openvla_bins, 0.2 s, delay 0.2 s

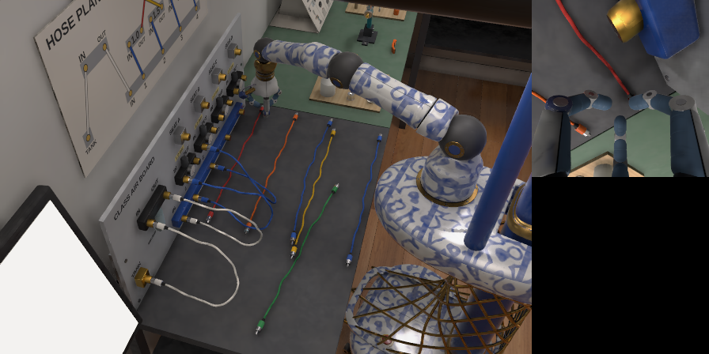R -7 -231 1867, -2 61 79, -14 -79 60, 27, tips 0 -21 132, 19 11 133, -19 11 132. Base. Camera 2029, -1 -69 -72

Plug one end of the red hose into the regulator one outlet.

127 130 132 128 127 125 49 128 128 128 128 128 128 128 128 128 128 128 128
